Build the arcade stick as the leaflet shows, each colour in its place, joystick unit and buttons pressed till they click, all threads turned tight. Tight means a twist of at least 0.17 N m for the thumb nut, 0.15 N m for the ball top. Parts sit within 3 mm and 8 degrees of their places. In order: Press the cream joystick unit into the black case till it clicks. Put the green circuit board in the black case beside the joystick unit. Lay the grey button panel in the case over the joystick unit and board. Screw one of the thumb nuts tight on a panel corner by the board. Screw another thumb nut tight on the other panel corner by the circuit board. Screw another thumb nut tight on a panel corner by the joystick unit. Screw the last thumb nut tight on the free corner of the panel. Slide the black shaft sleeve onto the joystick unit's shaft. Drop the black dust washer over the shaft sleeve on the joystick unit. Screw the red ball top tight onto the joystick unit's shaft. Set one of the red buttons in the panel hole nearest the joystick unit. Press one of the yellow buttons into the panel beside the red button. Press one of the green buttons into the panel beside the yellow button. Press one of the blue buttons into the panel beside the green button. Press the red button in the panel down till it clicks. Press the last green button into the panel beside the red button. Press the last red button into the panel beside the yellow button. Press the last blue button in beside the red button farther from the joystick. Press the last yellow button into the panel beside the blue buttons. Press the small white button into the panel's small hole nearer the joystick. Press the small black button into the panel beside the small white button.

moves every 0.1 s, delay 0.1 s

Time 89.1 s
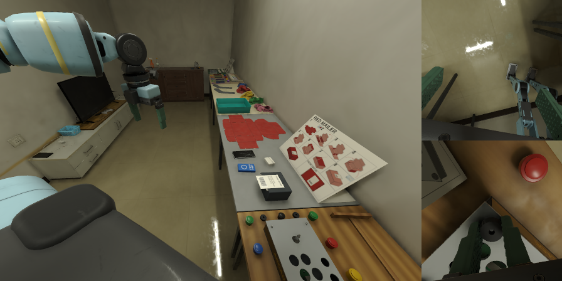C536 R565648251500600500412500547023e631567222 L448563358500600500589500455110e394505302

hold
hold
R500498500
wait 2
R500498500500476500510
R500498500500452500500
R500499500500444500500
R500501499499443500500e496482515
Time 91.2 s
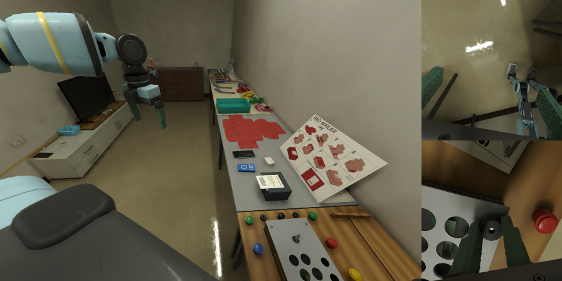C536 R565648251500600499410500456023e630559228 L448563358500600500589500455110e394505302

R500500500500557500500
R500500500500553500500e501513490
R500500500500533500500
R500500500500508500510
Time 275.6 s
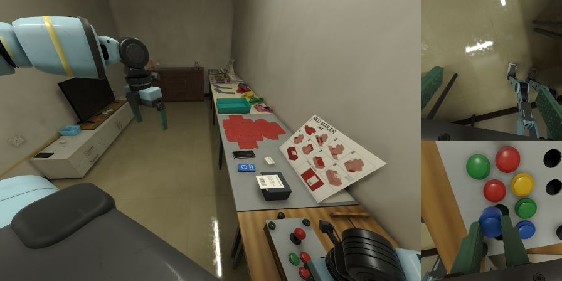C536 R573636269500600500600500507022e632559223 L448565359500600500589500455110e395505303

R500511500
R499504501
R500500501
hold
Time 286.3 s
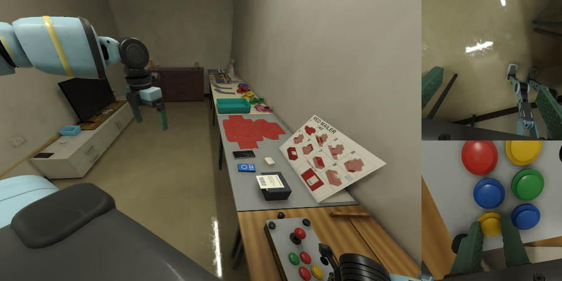C536 R575649257502600491600499507022e632565221 L448565359500600501589500455110e395505303

R501498502
R501498502500501500500
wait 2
R501498502500501500510
R501499502500501500506 L500501501
R501499502500501500506
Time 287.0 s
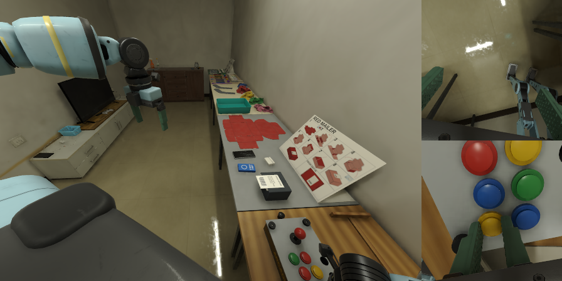C536 R575648257502600491600499507030e632565221 L448565359500600501589500455110e395505303

R500492500500500500500
R504481500501500500504
R521480501502499500500
R539486501
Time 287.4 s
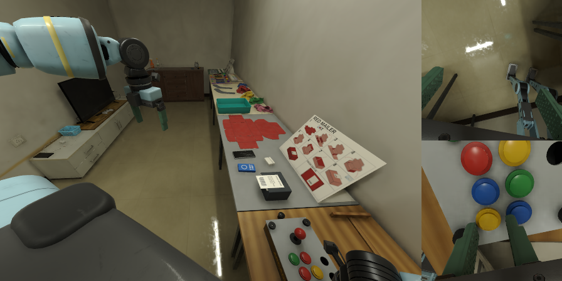C536 R576644257502600492600498506033e633563220 L448565359500600500589500455110e395505303

R551493500501500501500
R554498497502500501505
R553500489502499500500
R549500480502499500503
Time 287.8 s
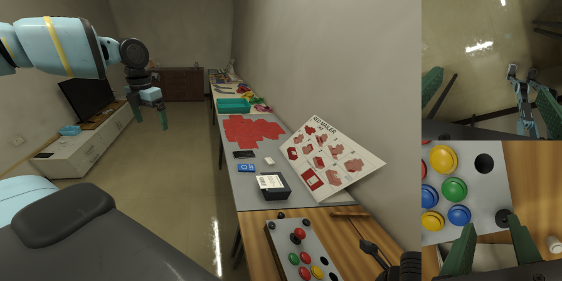C536 R599640256501600495600500508038e637558202 L448565359500600500589500455110e395505303

R543500470502499500500
R538501462502499500503
R532506459502499500500
R526511462502499500500
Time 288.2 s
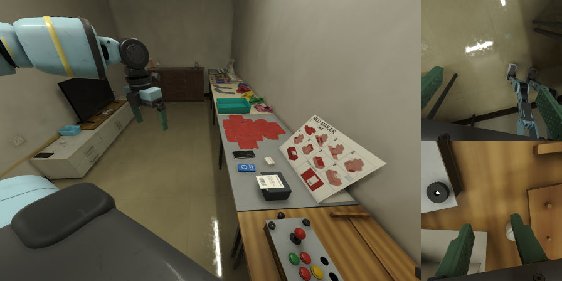C536 R617641242500600498600500509044e636555179 L448565359500600500589500455110e395505303

R517515474
R509516487501500500500
R504510496
R501504499500500500503
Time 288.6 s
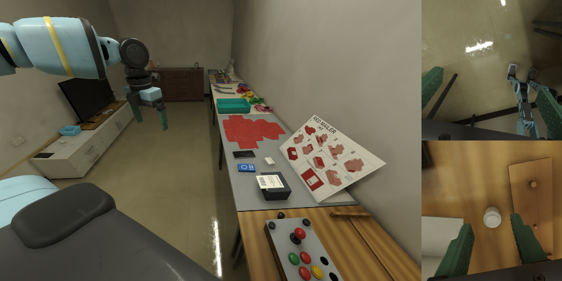C536 R624647232500600500600500510044e633555166 L448565359500600500589500455110e395505303

hold
hold
hold
hold
R499510495500500500482
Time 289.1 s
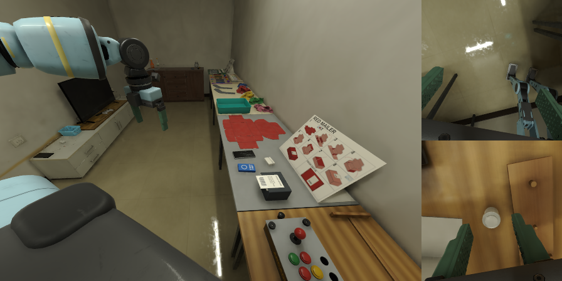C536 R624647232500600500600500510047e633555166 L448565359500600500589500455110e395505303

R498520491500500500476
R499523493
R500520497
R500511499
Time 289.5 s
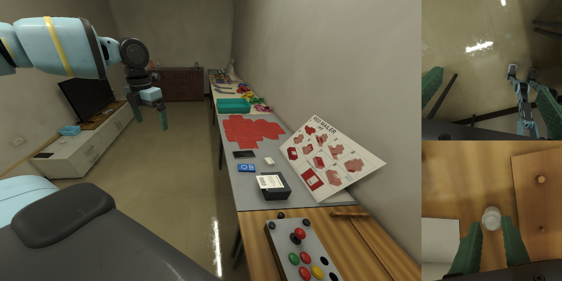C536 R623654230500600500600500510023e633556167 L448565359500600500589500455110e395505303

R500503500
hold
R500501500500500500485
hold
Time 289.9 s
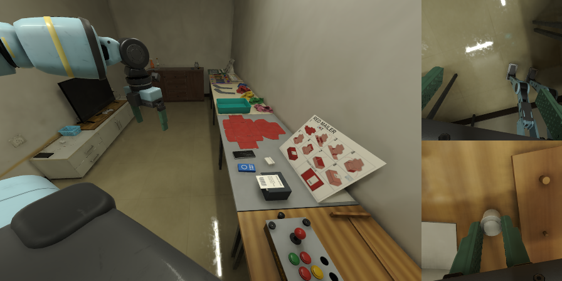C536 R624657229500600500600500510023e634557168 L448565359500600500589500455110e395505303

hold
hold
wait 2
R500490500
R500478500
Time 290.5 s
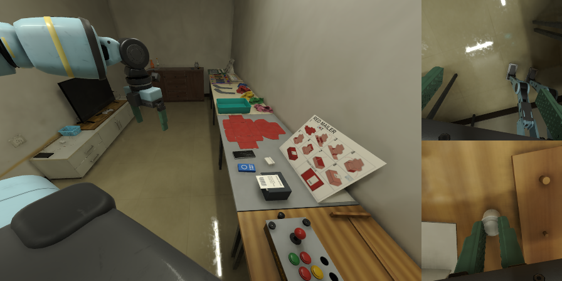C536 R623656229500600500600500510016e634557168 L448565359500600500589500455110e395505303

R499464502
R496457507
R488463522499501500500
R481474537e512498534
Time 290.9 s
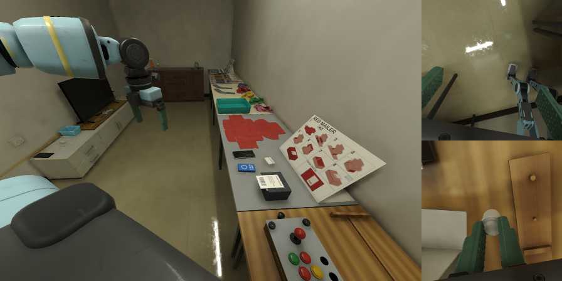C536 R622641232500600500600500509016e632554163 L448565359500600500589500455110e395505303

R476485547
R475492549500501500500
R474498549
R474499549
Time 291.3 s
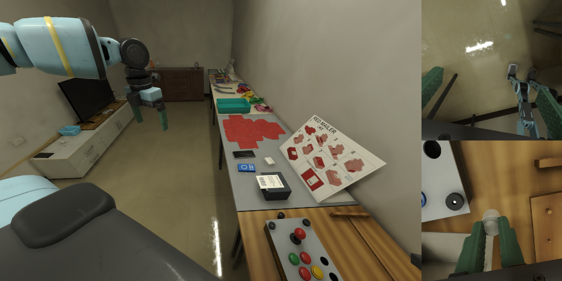C536 R613635249500600499600500508016e637554182 L448565359500600500589501455110e395505303

R474500549e498501560
R474501549e493500558
R475503547500501500500
R478506542
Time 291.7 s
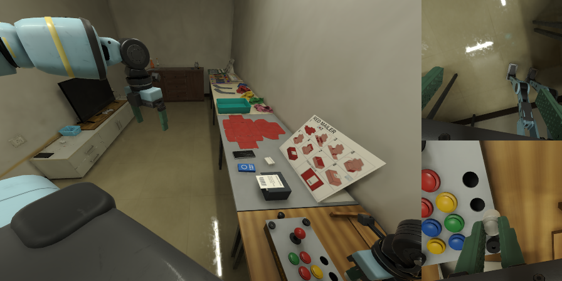C536 R601635274501600499600500508016e637555209 L448565359500600501589501455110e395505303

R487514525
R496517508
R501512499
R501504499
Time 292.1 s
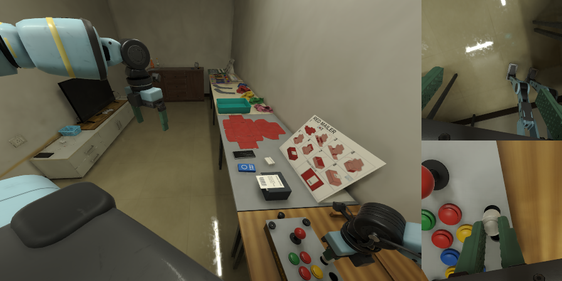C536 R596641283501600499600500507016e633559223 L448565359500600500589501455110e395505303

hold
hold
R500504500
R500508499
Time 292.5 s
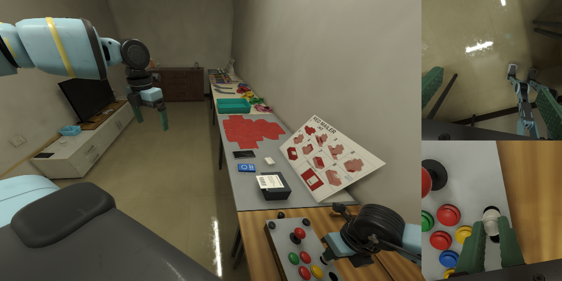C536 R596642284501600499600499507016e633559223 L448565359500600500589500455110e395505303

R500510499
R500508500500501499500
R500505500
R500502500500500500500
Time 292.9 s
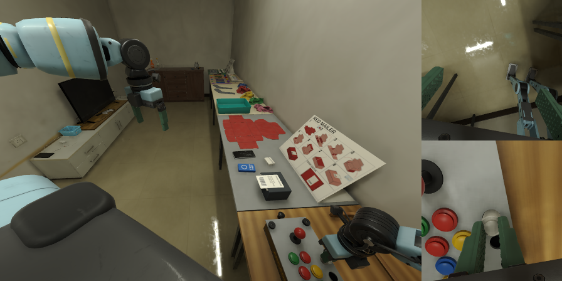C536 R596645283501600499600499506016e632561223 L448565359500600500589500455110e395505304

hold
hold
R500507500
R500514500
R500516500
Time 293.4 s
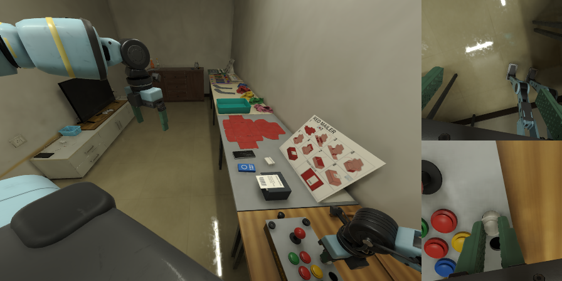C536 R596647283501600499600499507016e632562223 L448565359500600500589500455110e395505304

R500514500
R500518499e498506504
R500521499
R500516499
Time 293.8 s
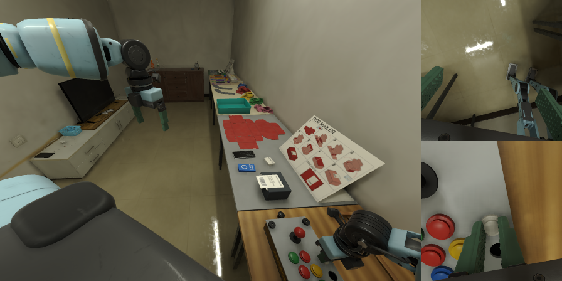C536 R597650285501600500600499507016e632563225 L449566359500600501589500455110e396506305

R502502502 L502501503
hold
hold
hold
